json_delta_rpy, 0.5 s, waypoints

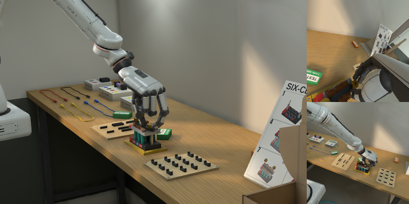R 506 -342 101, 0 0 -100, 49 -87 0, 27, tips 21 42 177, 33 90 178, 9 90 178, -14 57 94, -30 55 85. Camera -331 -1728 567, 51 83 -24, 85 -53 -3

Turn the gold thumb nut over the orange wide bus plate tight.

{"arm": {"position": {"x": 0.3, "y": -0.2, "z": 0.5}, "rotation": {"roll": 0.0, "pitch": -0.4, "yaw": -0.2}, "grip": 0.11, "thumb": {"thumb_x": 0.0, "thumb_y": 6.0, "thumb_z": 0.0}, "index": {"index_x": 0.0, "index_y": -6.0, "index_z": 0.0}, "middle": {"middle_x": 0.0, "middle_y": -5.0, "middle_z": 0.0}, "little": {"little_x": -0.3, "little_y": -0.1, "little_z": 0.4}}}
